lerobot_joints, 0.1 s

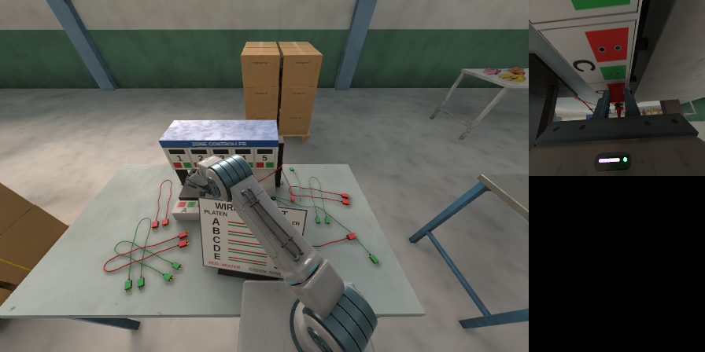R joints -43 61 2 71 -32 82 -32, 520 285 84, 2 -69 -72, 100 2 1, 24. Torso joints 603. Base. Camera 3 150 767, 71 1 -70, 1 -100 0
{"j1.pos": -43.0, "j2.pos": 61.4, "j3.pos": 1.7, "j4.pos": 71.2, "j5.pos": -32.4, "j6.pos": 82.5, "j7.pos": -32.1, "grip.pos": 22, "t1.pos": 602.8, "forward.pos": 0.0, "left.pos": 0.0, "turn_left.pos": 0.0}

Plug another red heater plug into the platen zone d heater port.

{"j1.pos": -42.8, "j2.pos": 62.4, "j3.pos": 1.7, "j4.pos": 71.2, "j5.pos": -32.4, "j6.pos": 81.4, "j7.pos": -32.0, "grip.pos": 0, "t1.pos": 601.9, "forward.pos": 0.0, "left.pos": 0.0, "turn_left.pos": 0.0}
